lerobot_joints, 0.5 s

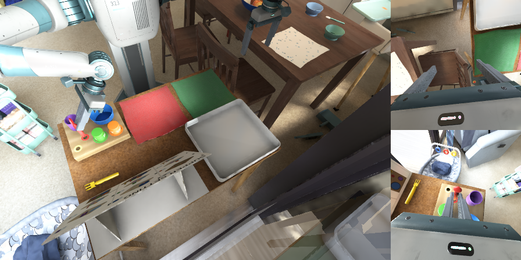R joints 112 46 -117 130 85 -108 164, 479 -374 115, 6 -61 -79, -100 -9 0, 13. L joints 123 66 -108 110 106 -97 43, 512 417 209, 0 0 -100, 0 -100 0, 128. Torso joints 562. Base. Camera 1026 -227 750, -43 30 -85, 51 86 5
{"right_j1.pos": 112.1, "right_j2.pos": 45.9, "right_j3.pos": -117.4, "right_j4.pos": 130.0, "right_j5.pos": 84.7, "right_j6.pos": -108.3, "right_j7.pos": 164.3, "right_grip.pos": 10, "left_j1.pos": 123.1, "left_j2.pos": 66.4, "left_j3.pos": -108.0, "left_j4.pos": 110.3, "left_j5.pos": 106.3, "left_j6.pos": -97.3, "left_j7.pos": 42.8, "left_grip.pos": 100, "t1.pos": 561.6, "forward.pos": 0.0, "left.pos": 0.0, "turn_left.pos": 0.0}

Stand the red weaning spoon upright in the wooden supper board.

{"right_j1.pos": 113.6, "right_j2.pos": 45.0, "right_j3.pos": -120.8, "right_j4.pos": 130.1, "right_j5.pos": 84.3, "right_j6.pos": -105.5, "right_j7.pos": 164.9, "right_grip.pos": 0, "left_j1.pos": 123.1, "left_j2.pos": 66.4, "left_j3.pos": -108.0, "left_j4.pos": 110.2, "left_j5.pos": 106.4, "left_j6.pos": -97.3, "left_j7.pos": 42.8, "left_grip.pos": 100, "t1.pos": 561.1, "forward.pos": 0.0, "left.pos": 0.0, "turn_left.pos": 0.0}
